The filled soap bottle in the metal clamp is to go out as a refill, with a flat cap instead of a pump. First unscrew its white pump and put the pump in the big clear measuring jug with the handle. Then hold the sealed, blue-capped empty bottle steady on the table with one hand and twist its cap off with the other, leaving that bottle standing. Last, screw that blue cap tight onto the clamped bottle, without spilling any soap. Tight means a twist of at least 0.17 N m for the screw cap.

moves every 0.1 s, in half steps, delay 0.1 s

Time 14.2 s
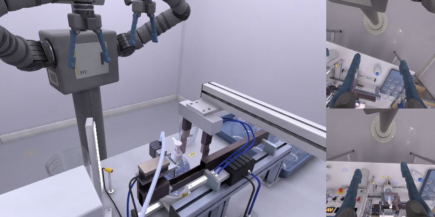C527 R437552433500600500569500573124e378510378 L481539487500600500568500573124e526505551

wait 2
R503502502501500498500
R507506504504498498500
R512510508507498497500e498506496
R514512512511498495500e496508495
R520516516513498495500e494510494
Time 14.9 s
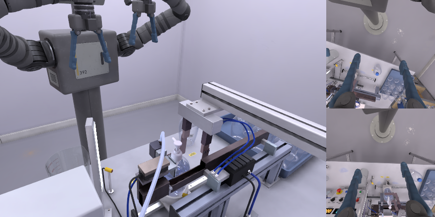C527 R438553434501600502568497573124e378511377 L481539487500600500568500573124e526505551

R523520523519498493500e496516492
R530524527523496491500e497520491
R534524535527498489500e495524487
R538522540532500488500e495526487
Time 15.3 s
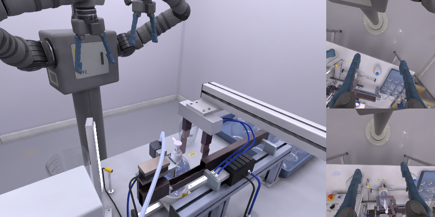C527 R442556437505599512567487574124e378514376 L481539487500600500568500573124e526505551

R542520548536502486500e493530486
R545518555542504485500e491532484
R551514561547506484500e490536483
R553506565552512484500e488538482
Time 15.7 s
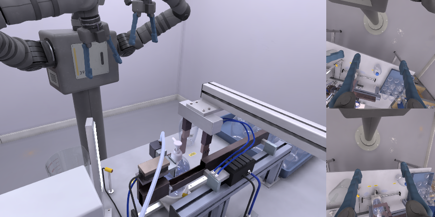C527 R449560445512594532566468569124e377518374 L481539487500600500568500573124e526505551

R557498565556516485500e487540484
R563486564562522484500e485542483
R569476559564526483500e482544483
R575466550568532485500e482546483
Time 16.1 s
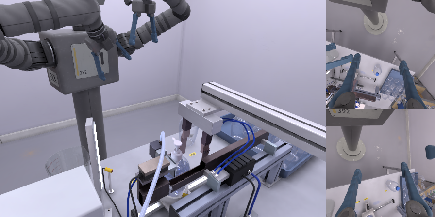C527 R458559456524579557567444549124e375524371 L481539487500600500568500573124e526505551

R579458537571536488500e481548485
R585452521573542489500e480550484
R590448498574548490500e478550485
R593448476575554493500e476550486
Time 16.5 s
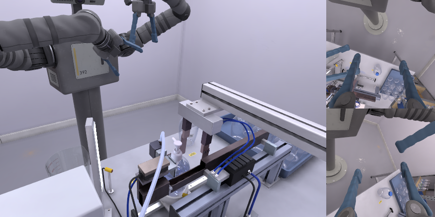C527 R471553462542551576569428510124e373531369 L481539487500600500568500573124e526505551

R596452451575558495500e476548489
R595462427573562499500e476548489
R594474404569564501500e477546492
R587488382567566502500
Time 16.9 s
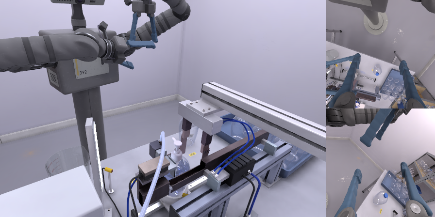C527 R487545454566519573563433460124e369538367 L481539487500600500568500573124e526505551

R578506367564568505500
R566524352560570507500
R553540343555572508500e476534496
R539554338551570510500e477532499
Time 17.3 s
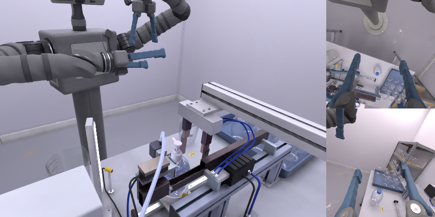C527 R499546433589499547542456420124e366545367 L481539487500600500568500573124e526505551

R522570339544570513500e477532499
R507580343539566514500e478530500
R494586351534564514500e481528499
R482590362529560515500
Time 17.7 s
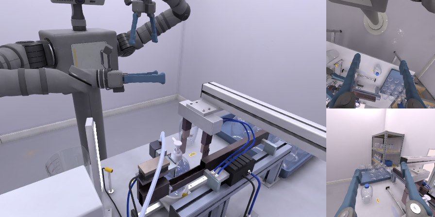C527 R503556408599498511510481402124e362551366 L481539487500600500568500573124e526505551

R472590373526556515500
R465586387522552515500
R461580401517546514500
R459574414515542513500e489514502
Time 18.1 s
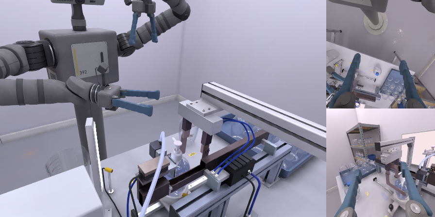C527 R499571388598507481481495402124e359555367 L481539487500600500568500573124e526505551

R460564427511536512500e490508500
R464554442508530510500e494506501
R470544455506522509500
R477532470506516506500
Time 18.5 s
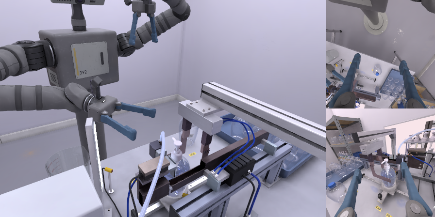C527 R492581376592514463463499407124e357556367 L481539487500600500568500573124e526505551

R485518480502510504500
R492510490501506503500
hold
hold
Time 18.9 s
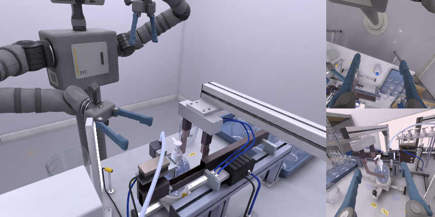C527 R490584373589517458457500409124e357557367 L481539487500600500568500573124e526505551

hold
hold
R512502503500508500460
R524506504500516500460
R535508505500522500460
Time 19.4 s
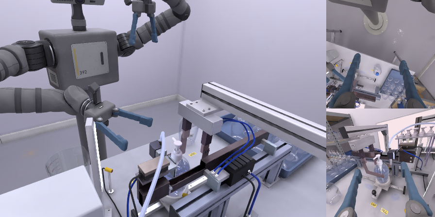C527 R490585373588517456456500410124e360558367 L481539487500600500568500573124e526505551

R538510504500524500500
R538510504500526500500
R540512505500526500460
R542512506500526500462
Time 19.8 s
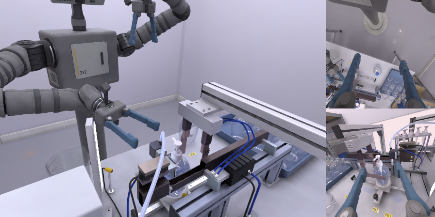C527 R497586373582517445444500417079e374562367 L481539487500600500568500573124e526505551

R542512506500526500500
R540512505500526500500
R540512501500524500500
R541512489500522500500
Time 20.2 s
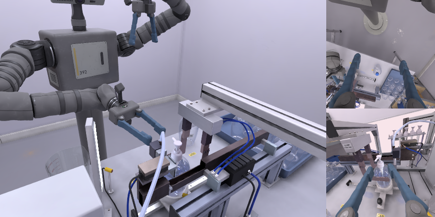C527 R503588374573518434433500426046e389567371 L481539487500600500568500573124e526505551

R545512477498518499500e562514523
R545514465498514499500e548504518
R544514457500510500500
R541514453500508500500
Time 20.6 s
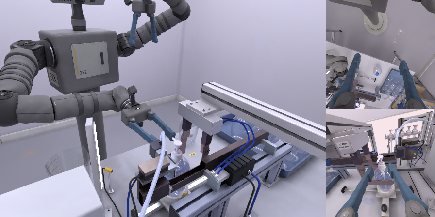C527 R511590370566517427426500433046e398569374 L481539487500600500568500573124e526505551

R540514452
R539514454500504500500
R534512457500504500500
R523508470
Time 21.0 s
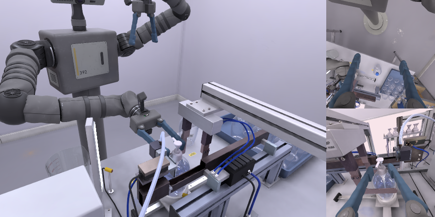C527 R517593363563517425423500436046e402569376 L481539487500600500568500573124e526505551

R513504485
hold
hold
hold
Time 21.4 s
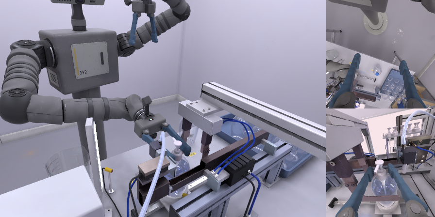C527 R519593360563517424423500436046e403569376 L481539487500600500568500573124e526505551

R498504499
R497506501500500500460
R497508501500500500460
R497504501500500500460
hold
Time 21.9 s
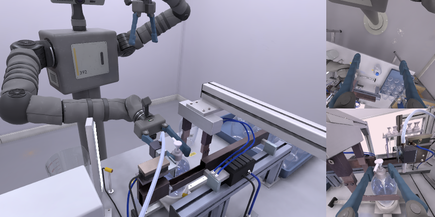C527 R519594360563517424423500436039e403569376 L481539487500600500568500573124e526505551

R500500500500500500461
hold
R502500501500498500500
R502500501500492500500
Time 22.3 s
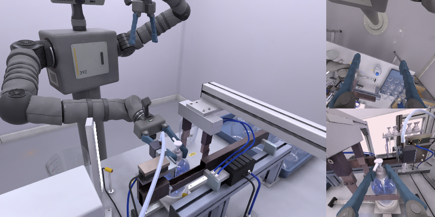C527 R519594360563517424423500436026e403569376 L481539487500600500568500573124e526505551

R502500501500482500500
R503500502500472500500
R503500502500462500500
R505500503500458500500e437456472
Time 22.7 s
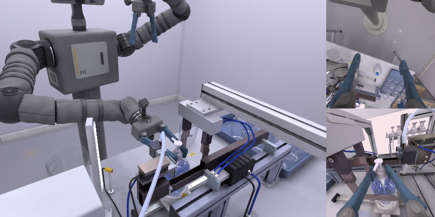C527 R519594360572517432432500427026e397566373 L481539487500600500568500573124e526505551

R504500505502456501500
R504500505502460501500
R502500504502466501500
R501498503500478500500
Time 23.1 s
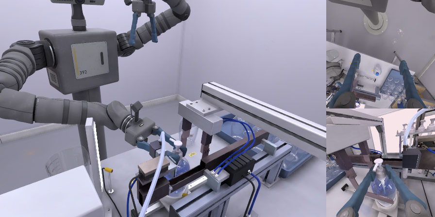C527 R520594361585517450450500414026e387560369 L481539487500600500568500573124e526505551

R502496501
R502494501
R500494500
R500494500
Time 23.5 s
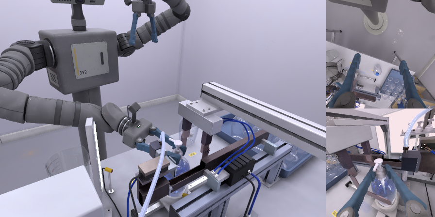C527 R520593361587517455454500411026e386559369 L481539487500600500568500573124e526505551

hold
hold
hold
R501488498500510500500
